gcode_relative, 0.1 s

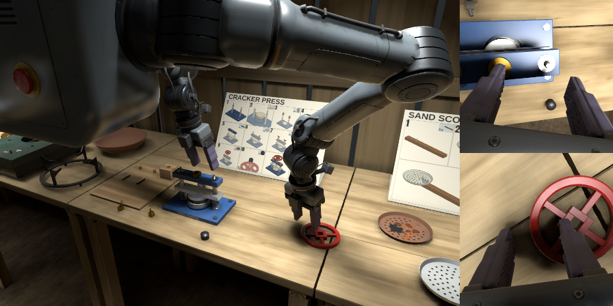R 405 -346 38, 23 -10 -97, -40 -92 0, 50. L 371 -45 171, 19 -18 -97, -25 -96 13, 66. Base. Camera -368 -486 595, 82 40 -42, 43 -90 -2

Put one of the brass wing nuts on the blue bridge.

T2 G91 G1 X-5.0 Y7.0 Z-2.5 A-0.3 B1.5 C7.0 S66.2
